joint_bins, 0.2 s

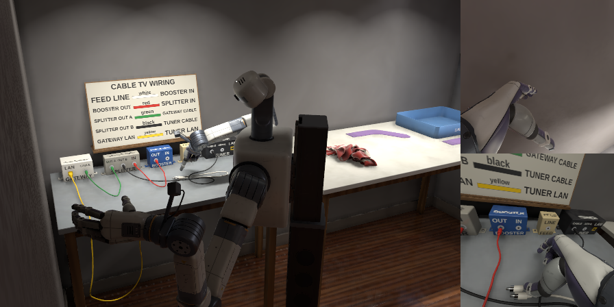R joints 96 91 -112 118 -145 76 -47, 472 -539 58, 43 0 -90, 10 -99 4, 48, tips 15 4 124, 15 89 125, 6 44 74, -10 40 66, -21 39 60. L joints 19 36 71 124 78 -90 69, 370 502 385, 75 -66 1, -66 -75 -9, 96, tips 15 12 123, 21 -106 124, 4 -106 125, -13 -107 122, -28 -104 102. Torso joints 587. Base. Camera -66 1326 849, 15 -92 -36, -99 -16 0

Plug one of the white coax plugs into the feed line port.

123 150 129 130 119 86 96 126 128 128 128 128 128 128 128 128 128 128 128 128 128 128 128 128 128 128 128 128 128 128 255 128 128 128 128 128 128 128 128 128 128 128 128 128 128 128 128 128 128 128
